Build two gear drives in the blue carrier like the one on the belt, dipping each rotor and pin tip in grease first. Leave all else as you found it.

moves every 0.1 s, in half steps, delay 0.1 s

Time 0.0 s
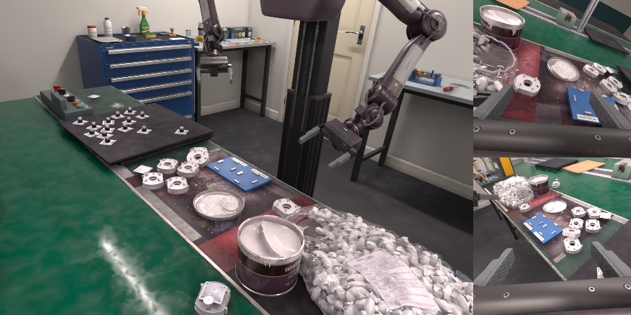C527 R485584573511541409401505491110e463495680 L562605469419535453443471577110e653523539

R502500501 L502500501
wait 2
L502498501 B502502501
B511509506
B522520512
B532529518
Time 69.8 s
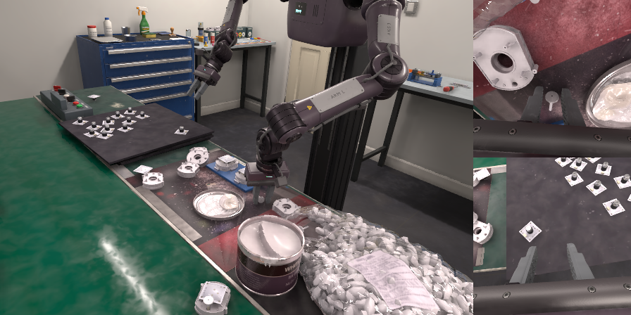C527 R461603585448575458437500578042e505506677 L526638454497598520402500481019e595545461

hold
hold
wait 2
L502484501
L502466501
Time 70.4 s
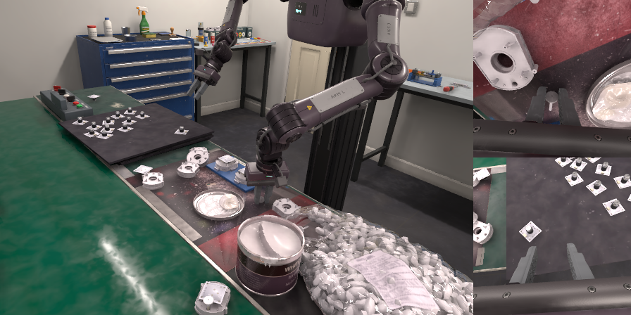C527 R461603585448575458437500578042e505506677 L526637454496598520402500481018e595545461

L503458500
L503460500e506478481
L502474501
hold
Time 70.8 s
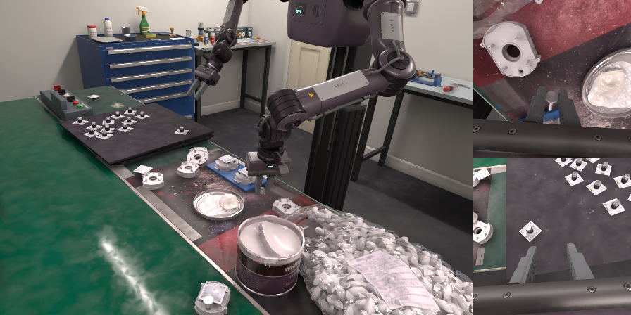C527 R461603585448574458437500578042e505506677 L526629454496598520402500481018e597542457

hold
hold
L489496498494520516500e517490493
L476494497487540533500
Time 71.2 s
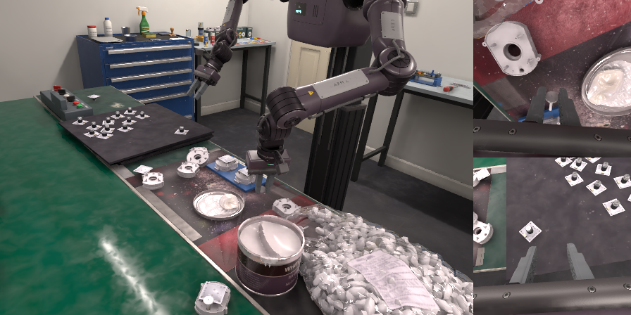C527 R461603585448575458437500578042e505506677 L524629454493598519401496487018e598541457

L467492498480552541500
L462492498473558546500
L460490497468560546500
L460488497462558544500
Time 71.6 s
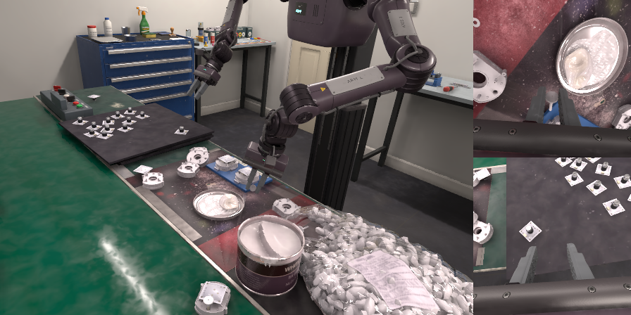C527 R461603585448575458437500578042e505506677 L515627453464593507415464539018e609538455

L460488497457556540500
L460488497453556539500
L460488497449554537500
L461486495446550535500
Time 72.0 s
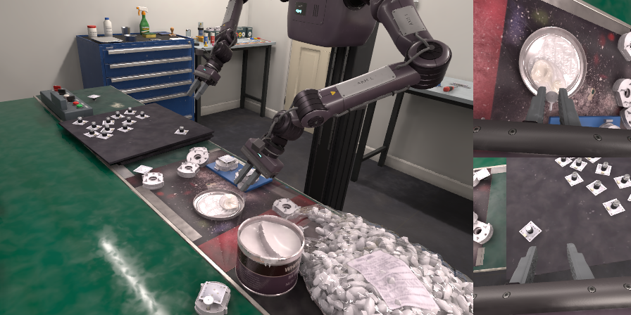C527 R461603585448575458437500578042e505506677 L506624453440580495451468581018e616535454

L463486497443546532500
L464490498440540529500
L474504499452530522500
L484516500470518513500
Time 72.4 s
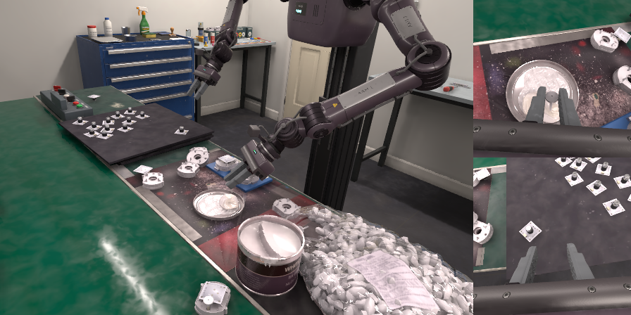C527 R461603585448574458437500578042e505506677 L499624452425565486477494597018e616538456

L493524499485508508500
L499528502
L503518500
hold
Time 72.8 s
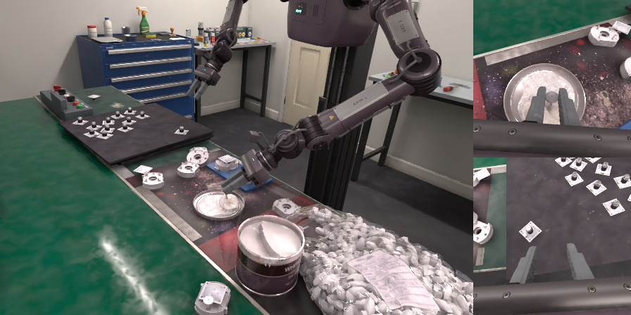C527 R461603585448574458437500578042e505506677 L498628452422561485481500598018e614542458

hold
L503484500
L503466505
L503462524499500502500
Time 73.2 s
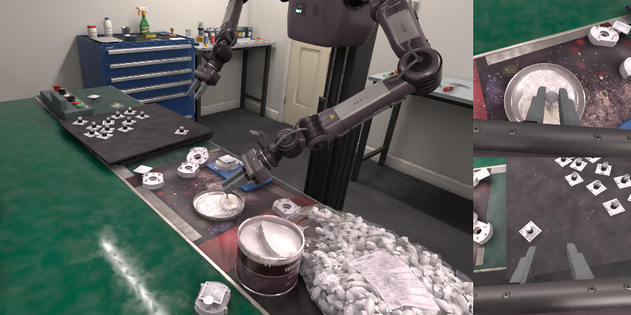C527 R461603585448575458437500578042e505506677 L498625452422561485481500598018e616540457

L506470548498500506500
L509478580498500511500
L513484607498500514500
L513484618497500516500
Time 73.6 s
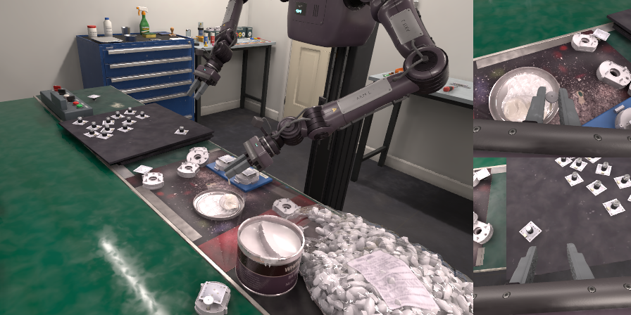C527 R461603585448574458437500578042e505506677 L500620469418555484481500598018e619541459

L514484621497500516500
L514484621497500516500
L515484617497500516500
L512488601497500513500
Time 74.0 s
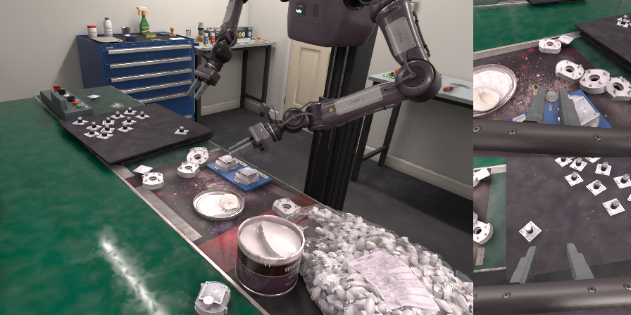C527 R461603585448574458437500578042e505506677 L503616498412544483481500598018e620551469

L511496581498500511500
L507516546
L504530517
L502522501
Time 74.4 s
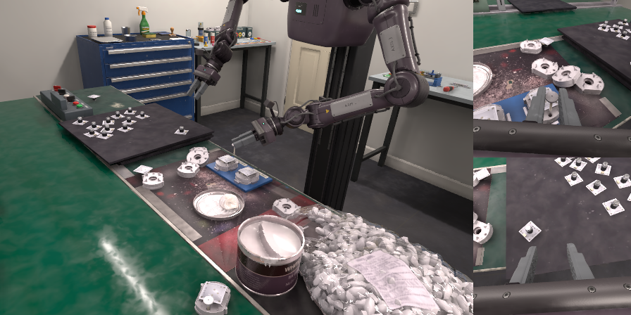C527 R461603585448574458437500578042e505506677 L504619507410541482481501598018e618558477

L503508500
hold
hold
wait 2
L503500497
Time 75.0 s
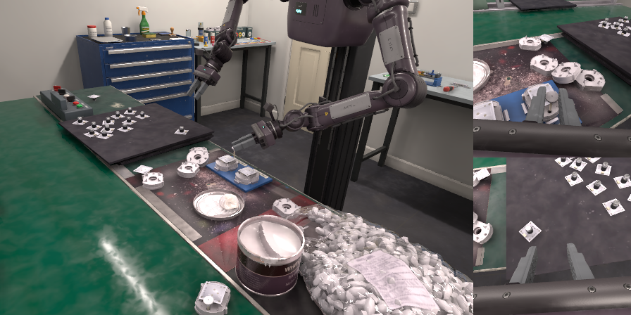C527 R461603585448574458437500578042e505506677 L504621507410541483481500598018e618558477

L501500496
L503500497499500502500
hold
hold
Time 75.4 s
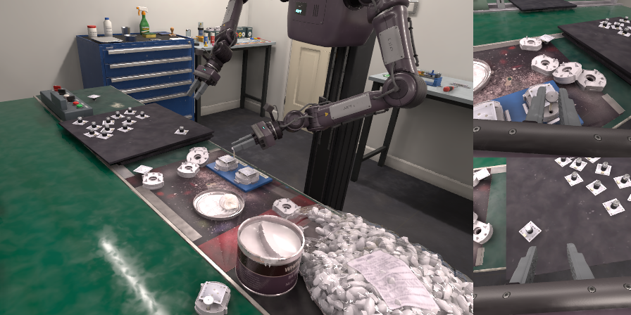C527 R461603585448575458437500578042e505506677 L504621506410540482481501598018e618558477

hold
L502502501
L503504503
hold
hold
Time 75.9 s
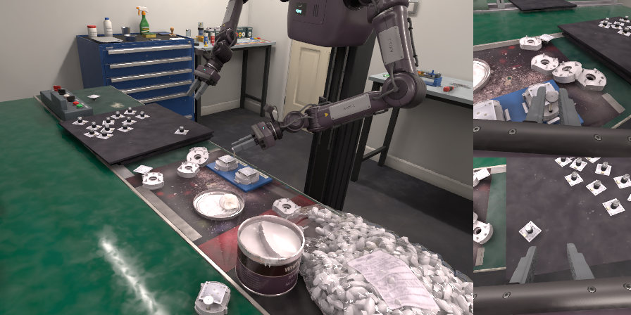C527 R461603585448575458437500578042e505506677 L504622507410540482481501598018e618558477

hold
L500500500
hold
L500502500
L500504500
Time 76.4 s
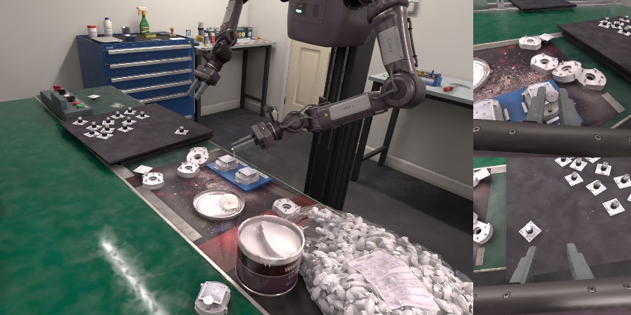C527 R461603585448574458437500578042e505506677 L504622507410540482481501598018e618558478

L501504498
L501504498
hold
hold
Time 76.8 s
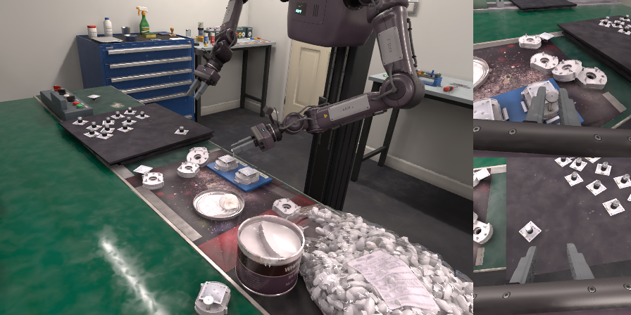C527 R461603585448574458437500578042e505506677 L504623507410540482481501598018e618559478

hold
L504506498
L504512498
L503512500
L503510500
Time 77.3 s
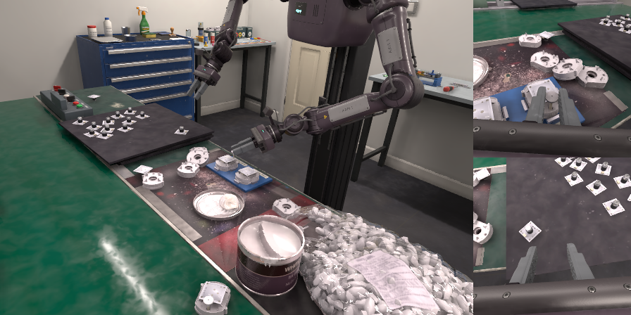C527 R461603585448574458437500578042e505506677 L504625507410540482481501598018e617559479

L503506500
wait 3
L501498498500500500513
hold
hold
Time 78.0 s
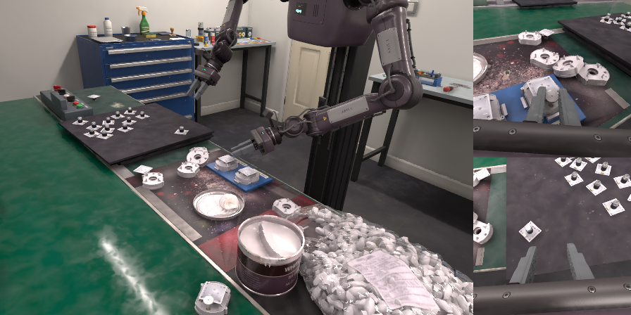C527 R461603585448574458437500578042e505506677 L504626507410540482481501598018e617559479

hold
hold
hold
hold
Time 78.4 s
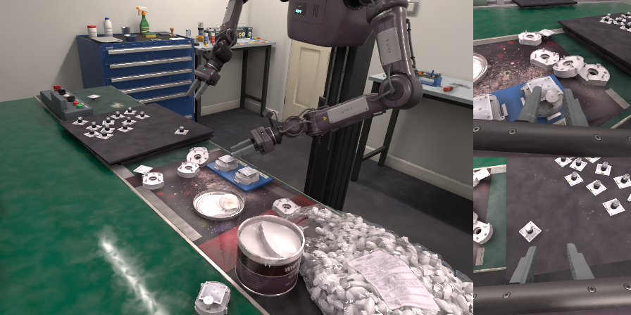C527 R461603585448574458437500578042e505506677 L504626507410540482481501598031e617559479

L502500501
hold
hold
hold
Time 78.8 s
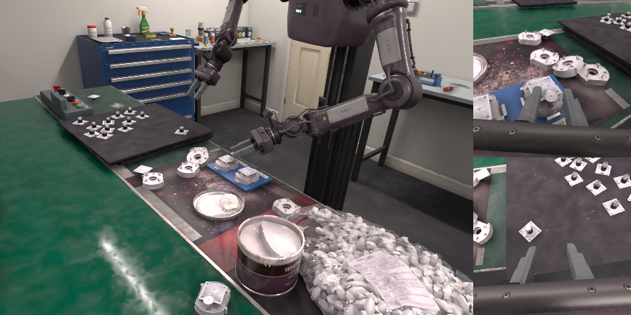C527 R461603585448574458437500578042e505506677 L504626507410540482481501598031e617560479

hold
hold
L523488504
L543474506500500500495
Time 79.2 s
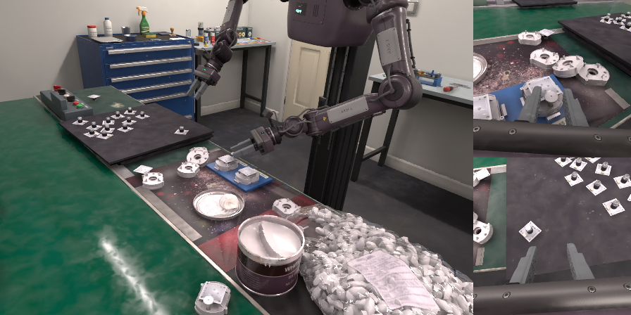C527 R461603585448575458437500578042e505506677 L505625507410540482481501598031e618559479

L547452501501500498500
L543436484505498494500
L544458443516496479500
L543492402528492466500
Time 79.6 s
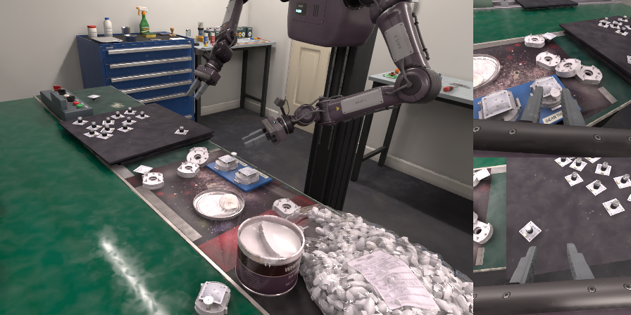C527 R461603585448574458437500578042e505506677 L516615502414548484479497598026e627549469

L542512382531490458500
L545516379528488456500
L549516378527486454500
L550516379525484453500
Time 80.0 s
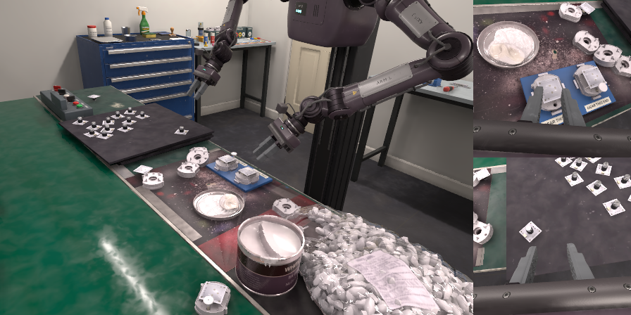C527 R461603584448574458437500578042e505506677 L525618476436576491468484593026e630526454

L550516379524482452500
L552516378522480450500
L552514378522480450500
L549512381519478451500
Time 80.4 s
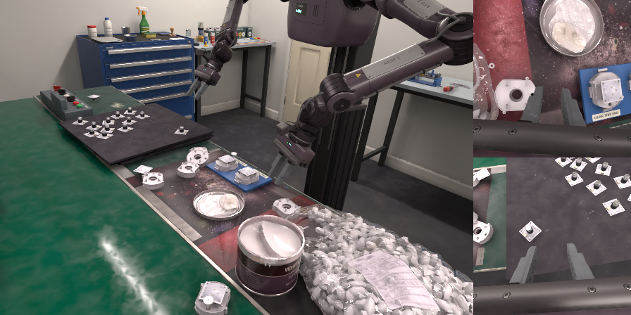C527 R461603585448575458437500578042e505506677 L537622446473596499446486583026e625521450

L546510386515478452500
L544512398514480457500e404526491
L536520417512484462500e402514494
L527528436507490471500
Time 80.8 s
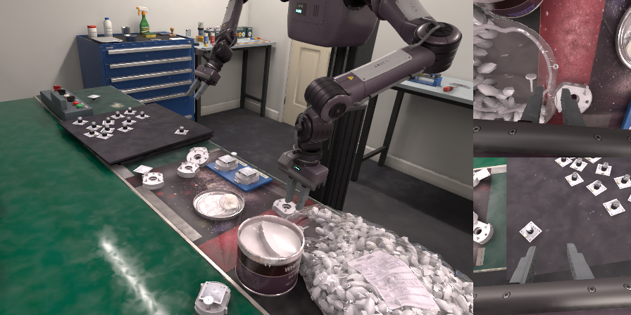C527 R461603584448575458437500578042e505506677 L546624426500600506433496574026e608526448

L518540468503494481500
L508548494501498493500
L502534504
L502512504
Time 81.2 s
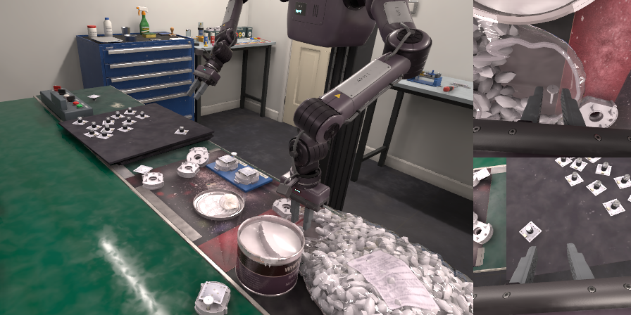C527 R461603585448575458437500578042e505506677 L548633421508599508431500572026e599530450

hold
hold
hold
hold
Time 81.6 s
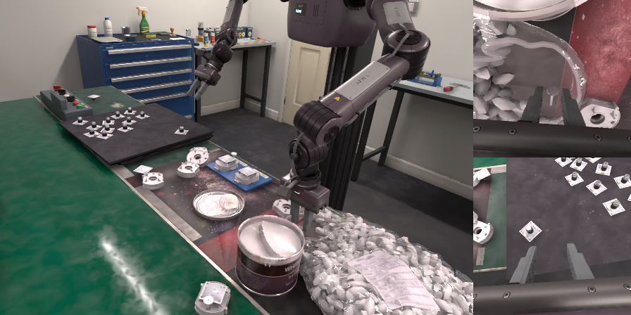C527 R461603585448575458437500578042e505506677 L548633422508599507431500572026e598530450

hold
L499498504
hold
hold
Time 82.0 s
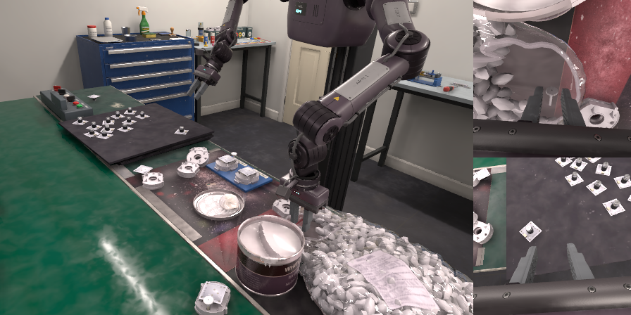C527 R461603585448575458437500578042e505506677 L547633422508599507431500572026e598530450

hold
hold
hold
hold
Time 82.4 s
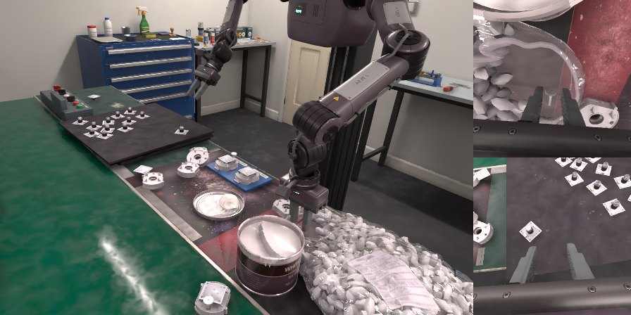C527 R461603585448575458437500578042e505506677 L547633422508599507431500572026e598530450

hold
hold
hold
L503508503
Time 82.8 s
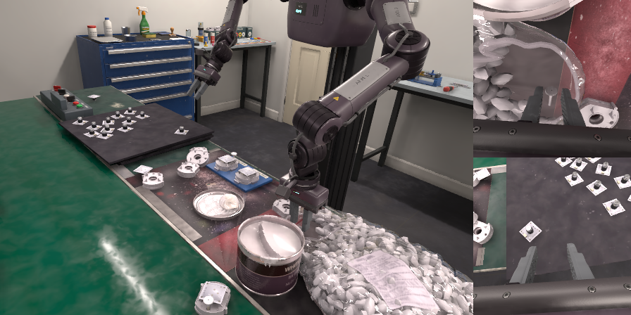C527 R461603585448575458437500578042e505506677 L547633422508599507431500572026e598530450

L504518501
L506522502
L505518504
L503510503
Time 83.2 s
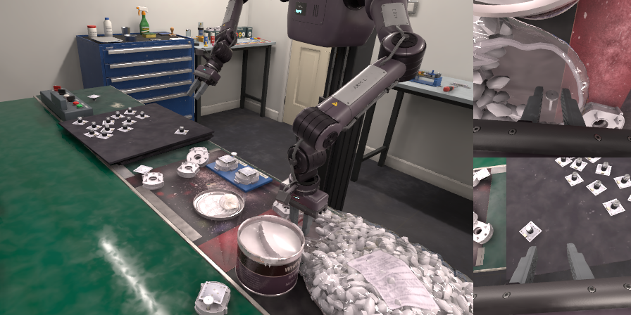C527 R461603585448575458437500578042e505506677 L548638422508599507431500572026e597532451

hold
hold
L502498501500502500486
hold
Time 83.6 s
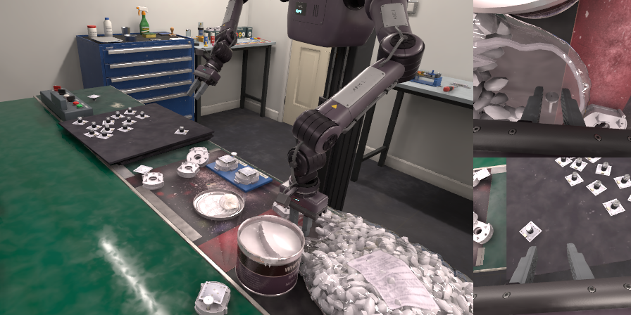C527 R461603585448575458437500578042e505506677 L548638422508599507431500573026e597532451

hold
hold
hold
hold
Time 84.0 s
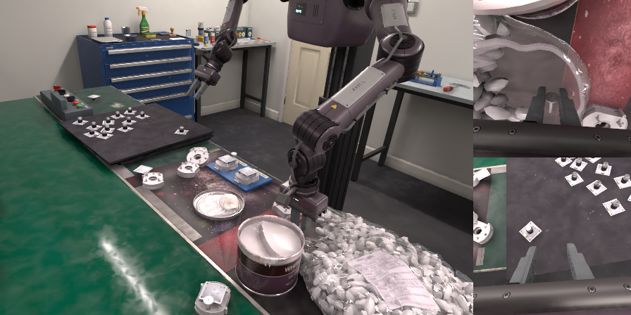C527 R461603585448575458437500578042e505506677 L548638422508599507432500573018e596532451

hold
hold
hold
hold
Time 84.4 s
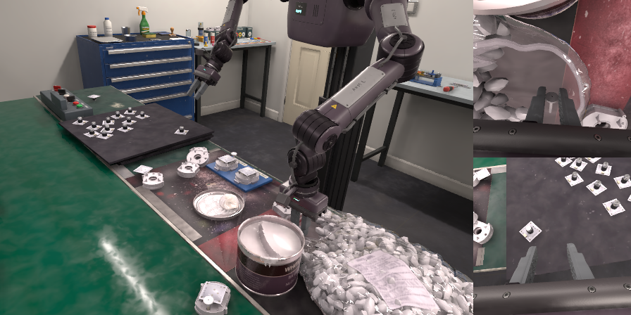C527 R461603585448575458437500578042e505506677 L548638422508599507432500573018e597532451

hold
hold
hold
hold
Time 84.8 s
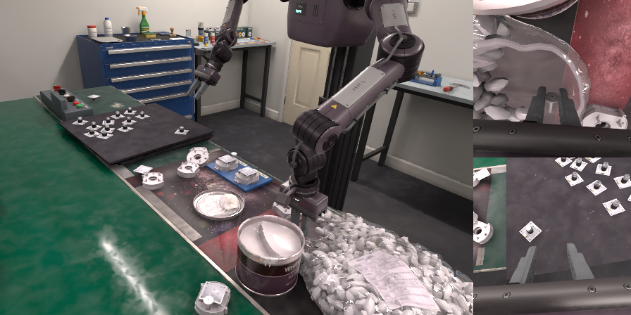C527 R461603585448575458437500578042e505506677 L548638422508599507432500573018e597532451

L500486503
L500472503
L502460501
L503452500
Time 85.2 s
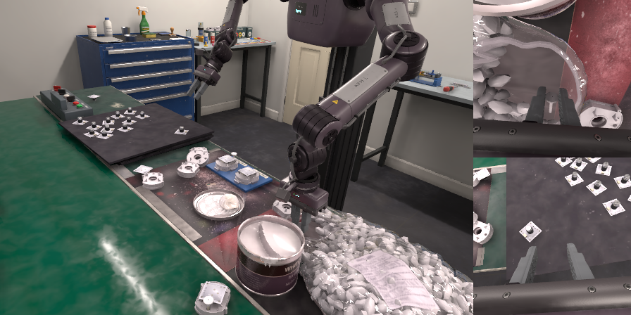C527 R461603585448575458437500578042e505506677 L548633422508599507432500573018e599530450

L502454501
L502462501
L502478501
hold
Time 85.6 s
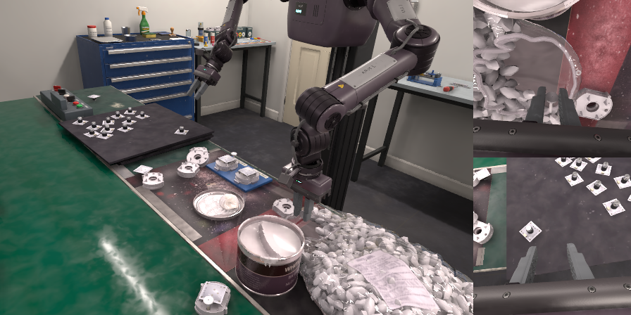C527 R461603585448575458437500578042e505506677 L548625422508599507432500573018e602527448

hold
hold
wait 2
L503500503
hold
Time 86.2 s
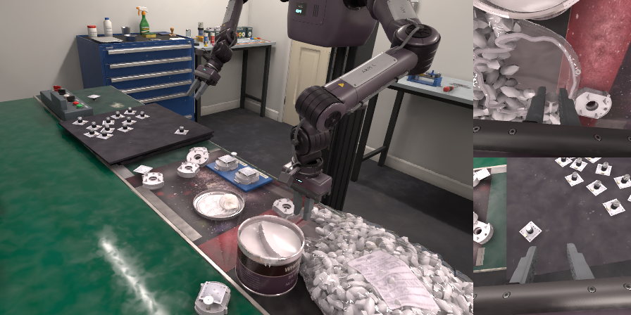C527 R461603585448575458437500578042e505506677 L548625422508599507432500573018e602527449

hold
hold
hold
hold
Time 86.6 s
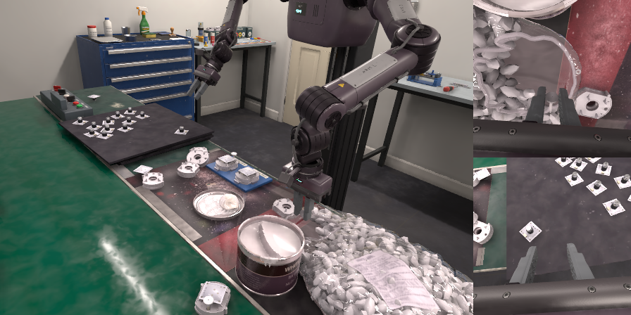C527 R461603585448575458437500578042e505506677 L548626422508599507432500573018e602527449

hold
hold
hold
L478498516495506514500
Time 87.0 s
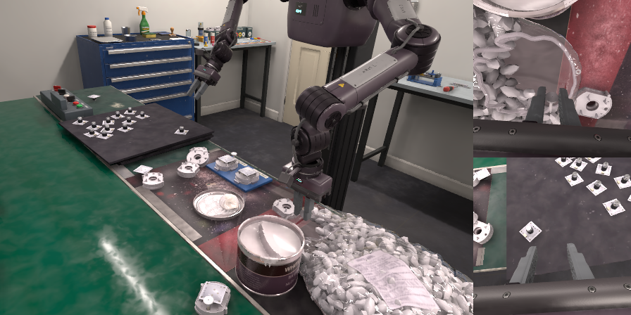C527 R461603585448575458437500578042e505506677 L548626422508599507432500573018e602527449

L451498532492516530500
L428496546487524545500
L412494555484528552500
L405494563480530557500
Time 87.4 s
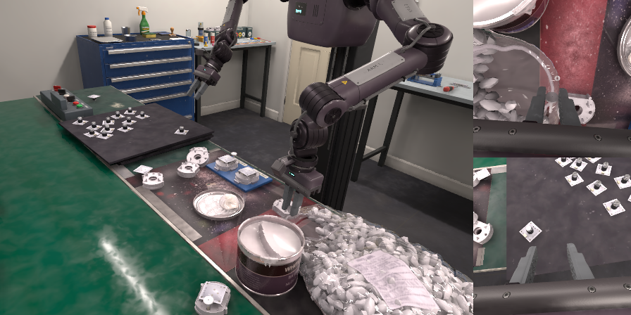C527 R461603585448574458437500578042e505506677 L536625429484599501443490582018e613525449

L401492565475530558500
L402490563471528557500
L405488560470526556500
L414488555469522550500
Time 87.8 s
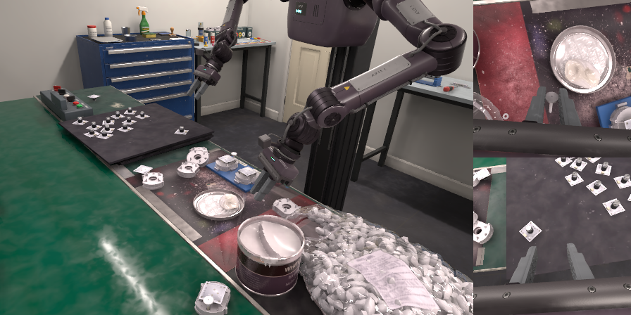C527 R461603585448575458437500578042e505506677 L514624443444583491468489594018e619529452

L428492549470518543500
L454506531478510528500
L478520516490504515500
L495528506
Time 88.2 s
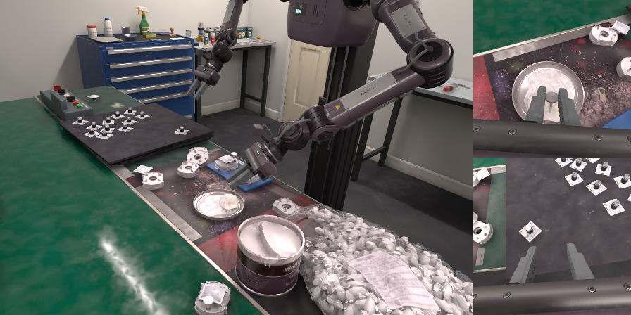C527 R461603585448575458437500578042e505506677 L501625452423562485480499598018e616538456

L502528501499500502500
L503518500
hold
hold
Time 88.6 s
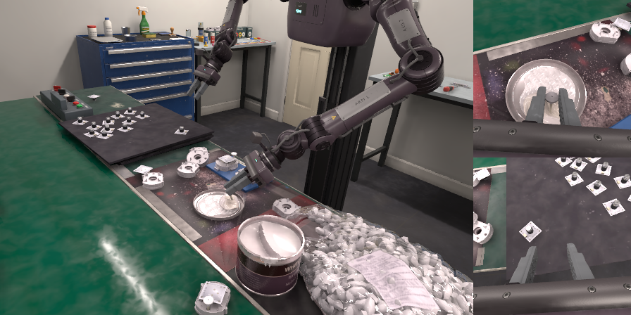C527 R461603585448574458437500578042e505506677 L500629452422561485480500598018e615540457

hold
hold
hold
hold
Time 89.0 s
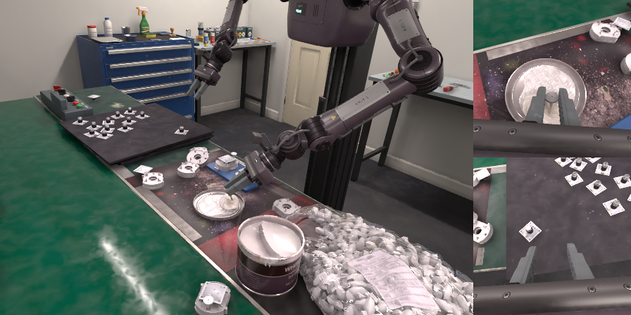C527 R461603585448575458437500578042e505506677 L500629452423561485480500598018e615540457

hold
hold
hold
hold
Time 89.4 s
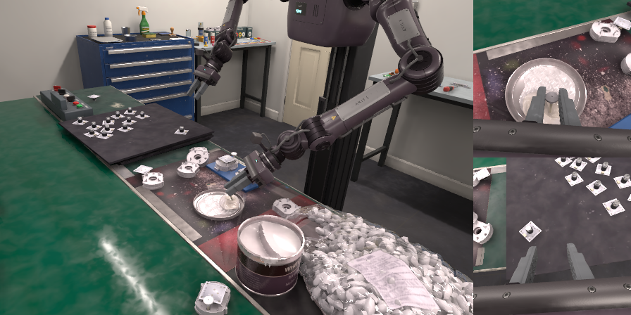C527 R461603585448574458437500578042e505506677 L500629452423562485480500598018e615540457

hold
hold
hold
hold
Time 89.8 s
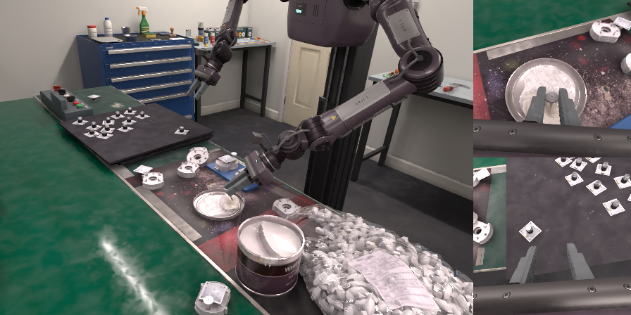C527 R461603585448574458437500578042e505506677 L500629452423562485480500598018e615540457

hold
hold
hold
L502482501
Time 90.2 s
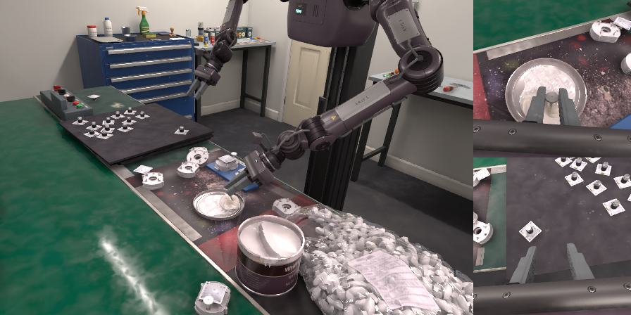C527 R461603585448574458437500578042e505506677 L500629452423562485480500598018e615540457

L503464505
L510462519498500506500
L523468541498502511500
L541474568497500519500
